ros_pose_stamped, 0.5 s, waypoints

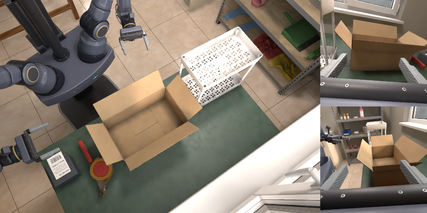R 392 -273 1087, 22 97 -12, 98 -22 0, 110. L 269 287 1019, 90 -42 -14, -40 -91 11, 110. Base. Camera 848 -120 2074, -24 26 -94, 68 74 3
right_pose: {position: {x: 0.3922, y: -0.2731, z: 1.0873}, orientation: {x: -0.584, y: -0.468, z: -0.517, w: 0.414}}
right_gripper: {position: 0.1100}
left_pose: {position: {x: 0.2685, y: 0.2873, z: 1.0191}, orientation: {x: 0.745, y: -0.122, z: 0.632, w: 0.177}}
left_gripper: {position: 0.1100}
base: {forward: 0.0000, left: 0.0000, turn_left: 0.000}

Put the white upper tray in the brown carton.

right_pose: {position: {x: 0.3919, y: -0.2728, z: 1.1067}, orientation: {x: -0.584, y: -0.468, z: -0.517, w: 0.414}}
left_pose: {position: {x: 0.2683, y: 0.2876, z: 1.0380}, orientation: {x: 0.745, y: -0.122, z: 0.632, w: 0.177}}
